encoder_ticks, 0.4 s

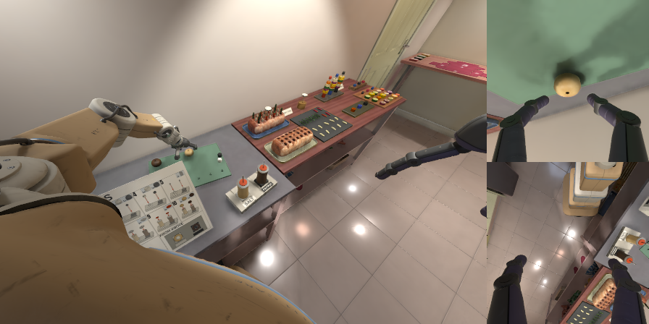R joints 135 15 -108 92 -84 43 72, 375 -165 439, 0 0 -100, 0 100 0, 126, tips 0 -74 146, 0 74 147. L joints 71 51 -124 47 -20 0 43, 493 636 59, 45 27 -85, -52 86 0, 60, tips 0 39 146, 0 -38 147. Torso joints 670. Base. Head 30 48. Camera 84 42 678, 58 33 -75, 50 -87 0
3587,2218,814,3094,1090,2537,2867,126,0,-74,146,0,74,147,2860,2634,641,2580,1821,2042,2542,60,0,39,146,0,-38,147,670,0,0,2048,2389,2595

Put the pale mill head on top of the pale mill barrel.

3587,2218,814,3094,1090,2537,2867,126,0,-74,146,0,74,147,2841,2620,645,2555,1835,2048,2546,61,0,38,146,0,-39,147,670,0,0,2048,2389,2595
